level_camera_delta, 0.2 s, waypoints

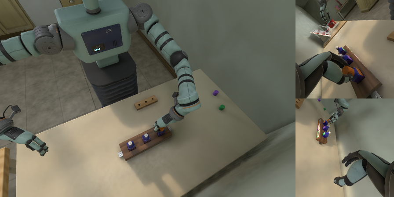R -387 517 118, 14 92 -36, 94 -24 -26, 45, tips 13 10 105, 21 67 105, 5 68 105. L 71 618 245, 1 100 1, 88 -1 47, 19, tips 13 -24 104, 20 -55 105, 5 -55 105. Base. Camera 724, 1 83 55, 100 -1 0

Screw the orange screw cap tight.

R500500500500500500501t499500500i500500501m500500500 L499500499500549500499t500501500 B500500500
